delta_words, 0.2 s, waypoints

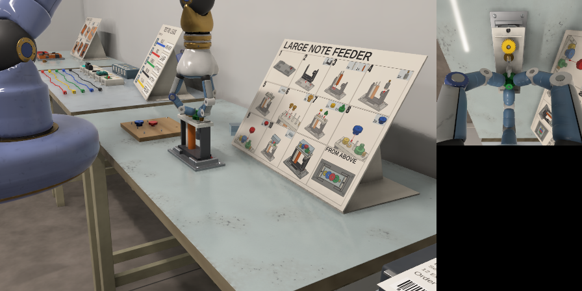R -44 231 909, 0 100 0, 100 0 -2, 15, tips 0 -15 132, 14 7 133, -14 7 132. Base. Camera 340, 0 32 95, 100 -1 0

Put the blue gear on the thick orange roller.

R up 17 away 1 close 1t500500500i499500500m500500500
